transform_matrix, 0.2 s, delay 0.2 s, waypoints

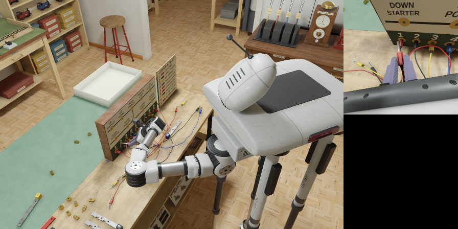R 534 -447 958, 61 -37 -70, -51 -86 1, 14. Base. Camera 716 709 2157, -26 -71 -66, -93 37 -3
matrix: 0.610 -0.509 0.608 0.534 -0.352 -0.861 -0.368 -0.447 0.710 0.010 -0.704 0.958; gripper: 0.014
base: 0.000 0.000 0.000

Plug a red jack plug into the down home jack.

matrix: 0.584 -0.568 0.580 0.489 -0.394 -0.823 -0.409 -0.483 0.710 0.010 -0.704 0.972; gripper: 0.000
